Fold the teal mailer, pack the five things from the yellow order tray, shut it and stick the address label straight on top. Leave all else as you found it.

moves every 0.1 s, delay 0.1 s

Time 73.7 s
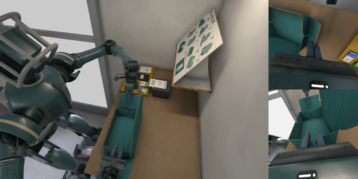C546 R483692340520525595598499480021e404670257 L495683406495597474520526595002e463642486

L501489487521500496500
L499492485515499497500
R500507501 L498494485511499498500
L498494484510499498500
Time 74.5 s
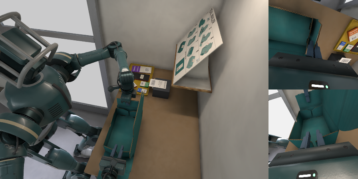C546 R483693340520525595598499480021e404670257 L493678394503599511520488597002e474632463

L499496490e501488485
L500493498498500501500
L501491502495500501500
L501491504495500501525
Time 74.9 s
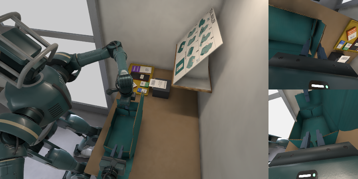C546 R483693340520525595598499480021e404670257 L493675391503599513520487597030e474627457

L503493513493500502500
L505495524490500502500
L507496533488500503500
L508497537487500503500
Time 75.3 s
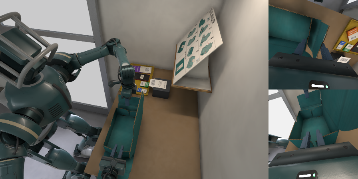C546 R483693340520525595598499480021e404670257 L494672400500600500520500598051e470630471

L508497538487500503500
L508498538486500503509
L508504539484500503500
L509512542482500504500
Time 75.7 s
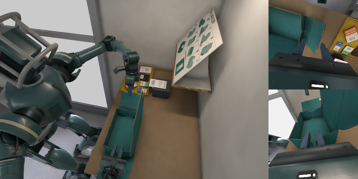C546 R483693340520525595598499480021e404670257 L497671414497598481520519596056e463634485

L509519545480500505500
L509524543479499505505
L505529526483499503500e474513522
L502533507487500502500
